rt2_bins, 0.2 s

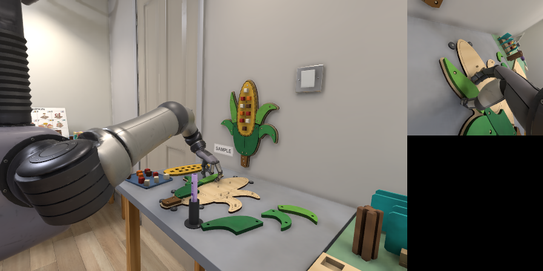R 606 -94 18, 0 0 -100, -2 -100 0, 45, tips 12 11 105, 20 69 105, 5 68 105, -9 35 51. Base. Camera -74 -477 286, 84 52 -13, 53 -85 2

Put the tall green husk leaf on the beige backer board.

0 128 127 139 128 128 128 98 129 127 128 128 128 128 128 130 128 129 127 131 128 128 128
